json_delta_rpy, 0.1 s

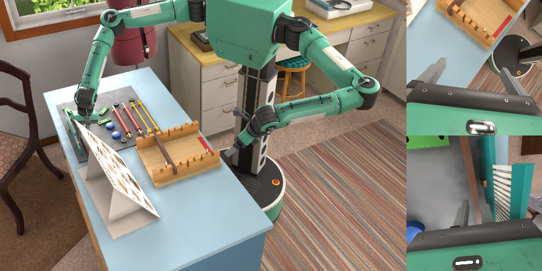R 694 -484 43, 22 -13 -97, 83 -49 26, 22. L 562 244 237, -2 -53 -85, -100 4 1, 110. Base. Camera 1602 760 1267, -64 -41 -65, -54 84 0

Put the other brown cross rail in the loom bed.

{}
